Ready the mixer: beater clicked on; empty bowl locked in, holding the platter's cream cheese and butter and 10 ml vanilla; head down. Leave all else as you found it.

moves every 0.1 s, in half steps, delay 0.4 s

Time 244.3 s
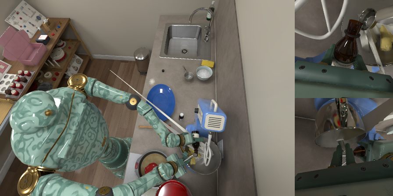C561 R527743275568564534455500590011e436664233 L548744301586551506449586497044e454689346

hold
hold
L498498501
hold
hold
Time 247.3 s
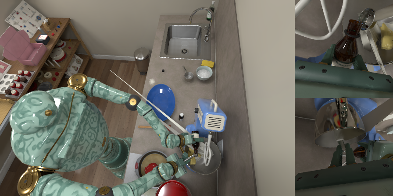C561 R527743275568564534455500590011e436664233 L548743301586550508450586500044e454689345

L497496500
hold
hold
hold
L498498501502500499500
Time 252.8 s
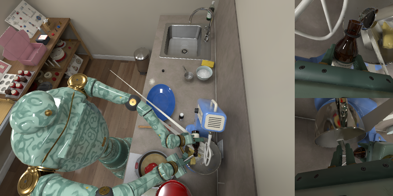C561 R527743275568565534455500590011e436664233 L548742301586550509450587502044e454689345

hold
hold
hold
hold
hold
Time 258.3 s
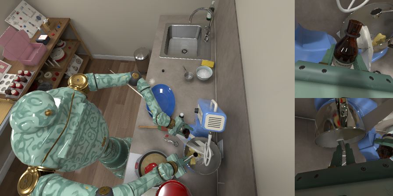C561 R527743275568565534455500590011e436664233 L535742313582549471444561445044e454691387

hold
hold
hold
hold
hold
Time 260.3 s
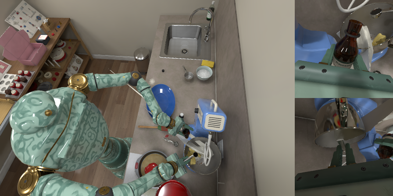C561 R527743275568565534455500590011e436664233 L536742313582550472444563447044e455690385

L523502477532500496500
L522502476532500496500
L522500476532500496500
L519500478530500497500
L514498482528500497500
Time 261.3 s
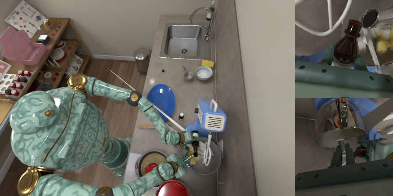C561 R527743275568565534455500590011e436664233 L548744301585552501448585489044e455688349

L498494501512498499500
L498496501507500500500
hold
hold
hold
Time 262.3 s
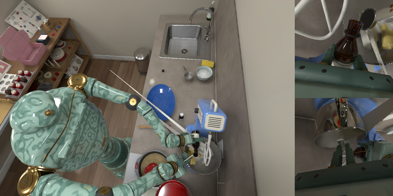C561 R527743275568565534455500590011e436664233 L548743301586550508450586500044e454688345

hold
hold
L497498500501500502500
hold
hold
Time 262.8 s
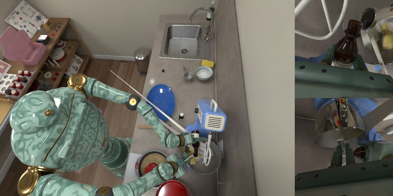C561 R527743275568565534455500590011e436664233 L548743301586550508450587501044e454688345

hold
L500498500502500499500
hold
hold
hold
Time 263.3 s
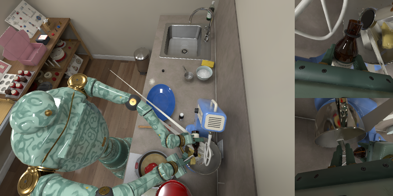C561 R527743275568564534455500590011e436664233 L548743301586550509450586501044e454688345

L497496500
hold
hold
L498498501
hold
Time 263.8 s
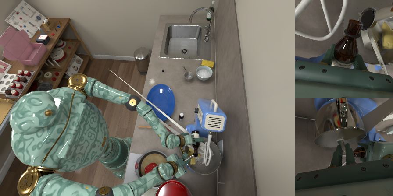C561 R527743275568565534455500590011e436664233 L548743301586550509450587502044e454688345

hold
hold
hold
hold
hold
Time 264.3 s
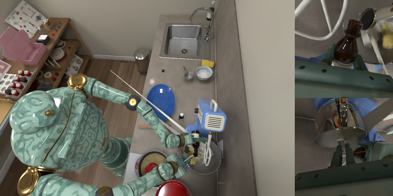C561 R527743275568565534455500590011e436664233 L548742301586550509450587502044e454688345

L498498501502500499500
hold
hold
hold
hold
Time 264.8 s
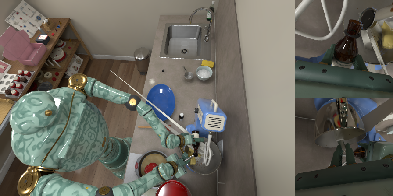C561 R527743275568564534455500590011e436664233 L548742301586549509450587502044e454688345

hold
hold
hold
hold
hold
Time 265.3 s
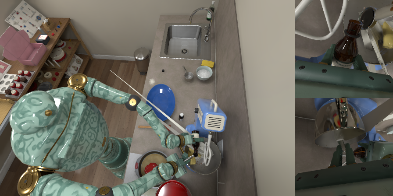C561 R527743275568564534455500590011e436664233 L548742301587549509450587503044e454688345

L497496500501500502500
hold
hold
hold
hold
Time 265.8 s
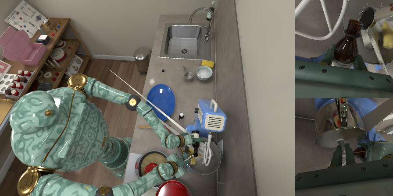C561 R527743275568565534455500590011e436664233 L548742301586550509450587503044e454688345

hold
hold
hold
hold
hold
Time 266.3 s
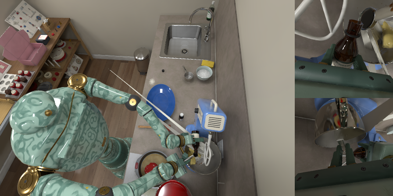C561 R527743275568565534455500590011e436664233 L548742301586550510450586503044e454688345

hold
hold
hold
hold
hold
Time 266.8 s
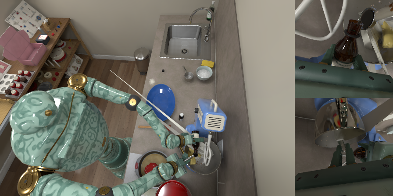C561 R527743275568565534455500590011e436664233 L548742301586550510450586503044e454688345

hold
hold
hold
hold
hold
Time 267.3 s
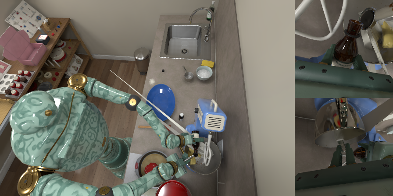C561 R527743275568565534455500590011e436664233 L548742301586550510450586503044e454688345

hold
hold
hold
hold
hold
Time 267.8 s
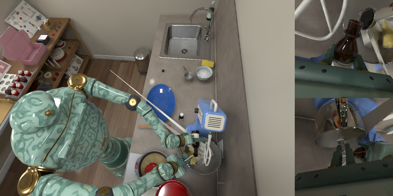C561 R527743275568564534455500590011e436664233 L548742301586550510450586503044e454688345

hold
hold
hold
hold
hold
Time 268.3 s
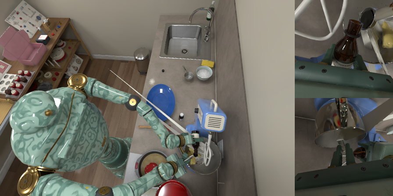C561 R527743275568565534455500590011e436664233 L548742301586550510450586503044e454688345

hold
hold
hold
hold
hold
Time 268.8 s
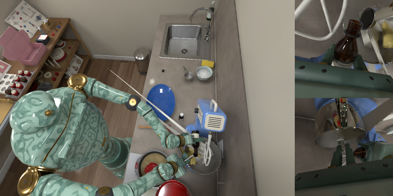C561 R527743275568564534455500590011e436664233 L548742301586550510450586503044e454688345

hold
hold
hold
hold
hold
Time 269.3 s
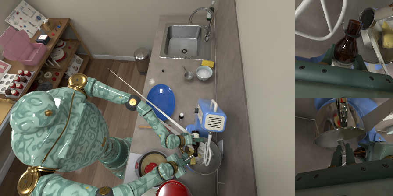C561 R527743275568565534455500590011e436664233 L548742301586550510450586503044e454688345

hold
hold
hold
hold
hold
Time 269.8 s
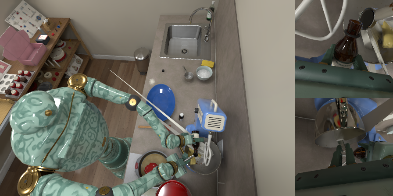C561 R527743275568565534455500590011e436664233 L548742301586550510450586503044e454688345

hold
hold
hold
hold
hold
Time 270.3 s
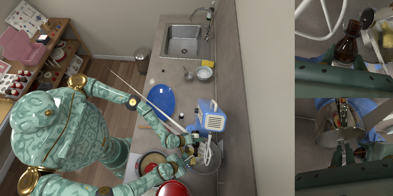C561 R527743275568565534455500590011e436664233 L548742301586550510450586503044e454688345

hold
hold
hold
hold
hold
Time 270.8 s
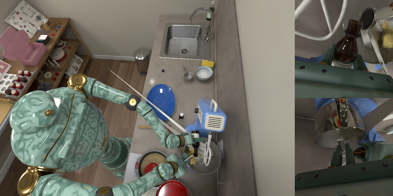C561 R527743275568565534455500590011e436664233 L548742301586550510450586503044e454688345

hold
hold
hold
L499516496468500501500
L495532494439500506500
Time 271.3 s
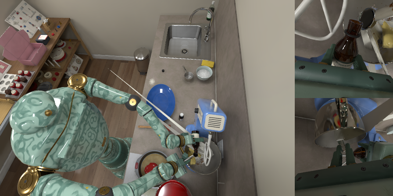C561 R527743275568565534455500590011e436664233 L548742301586550510450586503044e454688345

L483522513436500509500
L467500533448502507500e520488615
L459484542454502505500
L456482541458500504500
L458482540458500504500
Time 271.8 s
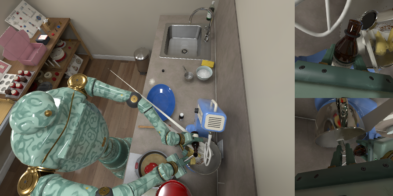C561 R527743275568564534455500590011e436664233 L547746301584553494447581476044e456690355

L462484539461500505500
L475488527474500502500
hold
hold
hold
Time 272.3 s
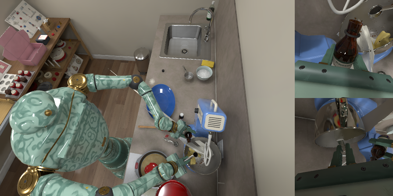C561 R527743275568564534455500590011e436664233 L536742312582550473444564448044e455689384

hold
hold
hold
hold
hold
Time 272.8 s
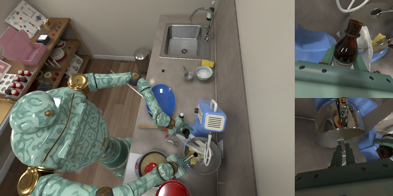C561 R527743275568564534455500590011e436664233 L535742313582549471444562445044e455689387

hold
hold
hold
hold
hold
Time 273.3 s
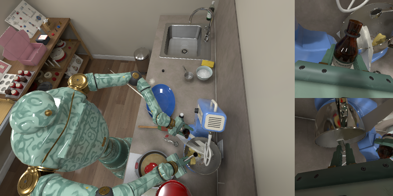C561 R527743275568564534455500590011e436664233 L535742313582549471444562445044e455689387

hold
hold
hold
hold
hold
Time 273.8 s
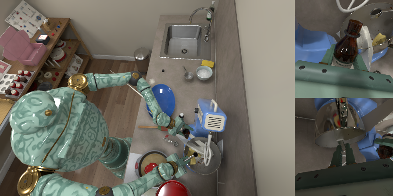C561 R527743275568565534455500590011e436664233 L535742313582549471444562445044e455689387

hold
hold
hold
hold
hold
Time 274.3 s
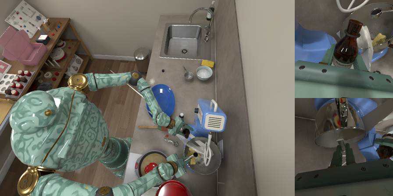C561 R527743275568565534455500590011e436664233 L535742313582549471444562445044e455689387

hold
hold
hold
hold
hold
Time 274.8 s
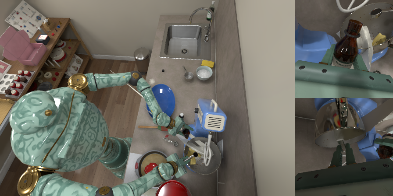C561 R527743275568565534455500590011e436664233 L535742313582549471444562445044e455689387

hold
hold
hold
hold
hold
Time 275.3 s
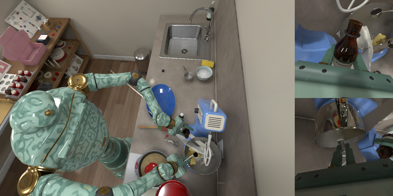C561 R527743275568565534455500590011e436664233 L535742313582549471444562445044e455689387

hold
hold
hold
hold
hold
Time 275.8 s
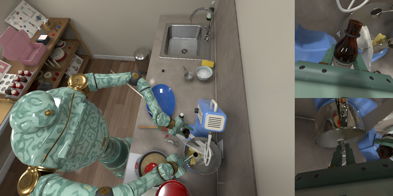C561 R527743275568565534455500590011e436664233 L535742313582549471444562445044e455689387

hold
hold
hold
hold
hold
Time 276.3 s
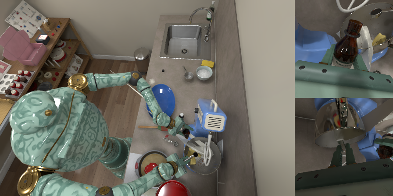C561 R527743275568565534455500590011e436664233 L535742313582549471444562445044e455689387

hold
hold
hold
hold
hold
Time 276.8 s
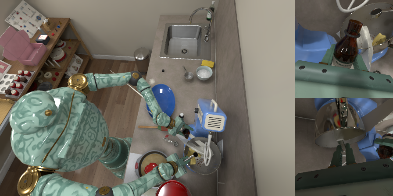C561 R527743275568565534455500590011e436664233 L535742313582549471444562445044e455689387

hold
hold
hold
hold
hold
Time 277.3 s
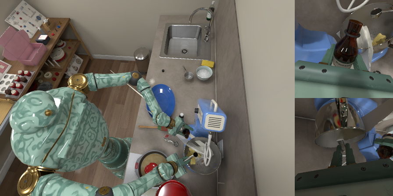C561 R527743275568565534455500590011e436664233 L535742313582549471444562445044e455689387

hold
hold
hold
hold
hold
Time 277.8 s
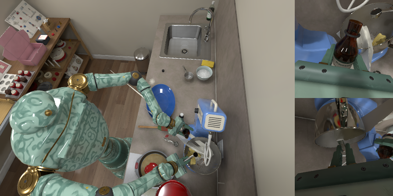C561 R527743275568565534455500590011e436664233 L535742313582549471444562445044e455689387

hold
hold
hold
hold
hold
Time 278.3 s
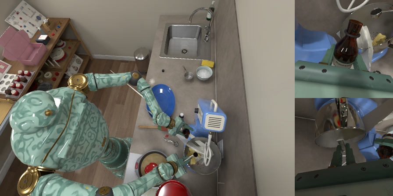C561 R527743275568565534455500590011e436664233 L535742313582549471444562445044e455689387

hold
hold
hold
hold
hold
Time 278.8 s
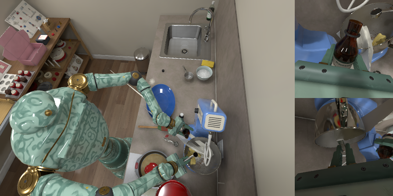C561 R527743275568565534455500590011e436664233 L535742313582549471444562445044e455689387

hold
hold
hold
hold
hold
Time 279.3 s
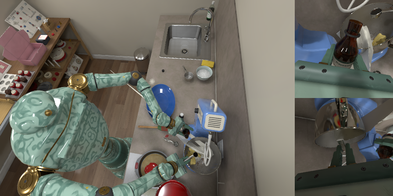C561 R527743275568565534455500590011e436664233 L535742313582549471444562445044e455689387

hold
hold
hold
hold
hold
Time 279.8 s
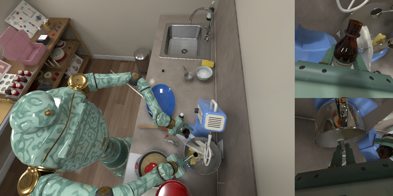C561 R527743275568565534455500590011e436664233 L535742313582549471444562445044e455689387

hold
hold
hold
hold
hold
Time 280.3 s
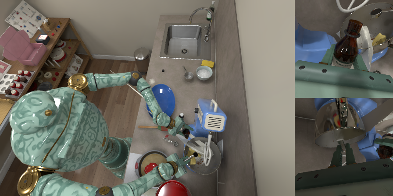C561 R527743275568565534455500590011e436664233 L535742313582549471444562445044e455689387

hold
hold
hold
hold
hold
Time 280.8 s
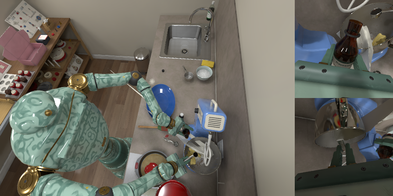C561 R527743275568565534455500590011e436664233 L535742313582549471444562445044e455689387

hold
hold
hold
hold
hold
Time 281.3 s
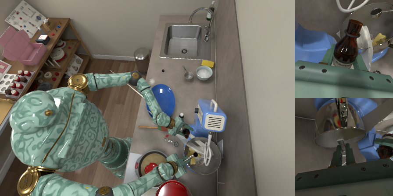C561 R527743275568565534455500590011e436664233 L535742313582549471444562445044e455689387

hold
hold
hold
hold
hold
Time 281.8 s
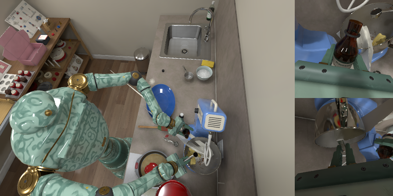C561 R527743275568565534455500590011e436664233 L535742313582549471444562445044e455689387

hold
hold
hold
hold
hold
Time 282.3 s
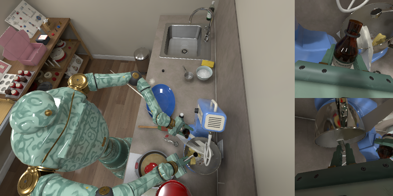C561 R527743275568565534455500590011e436664233 L535742313582549471444562445044e455689387

hold
hold
hold
hold
hold
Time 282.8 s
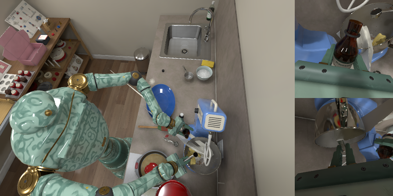C561 R527743275568565534455500590011e436664233 L535742313582549471444562445044e455689387

hold
hold
hold
hold
hold
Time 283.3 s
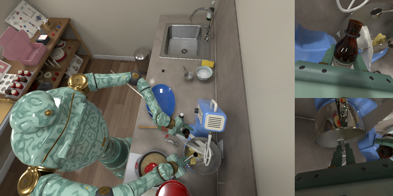C561 R527743275568565534455500590011e436664233 L535742313582549471444562445044e455689387

hold
hold
hold
hold
hold
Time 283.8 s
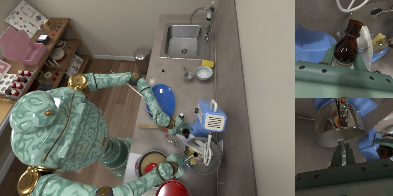C561 R527743275568565534455500590011e436664233 L535742313582549471444562445044e455689387

hold
hold
hold
hold
hold
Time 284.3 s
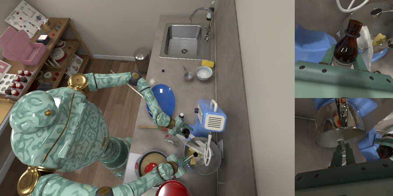C561 R527743275568565534455500590011e436664233 L535742313582549471444562445044e455689387

hold
L494504495489508506500
L487510490476518511500
L484514489471522512500
L484512492471522512500
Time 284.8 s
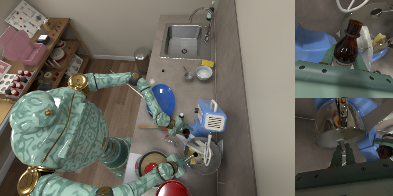C561 R527743275568565534455500590011e436664233 L535742313582549471444562445044e455689387

L483512491471520512500
L483512491471520512500
L483510488471522512500
L484510489471522512500
L483510491471520512500
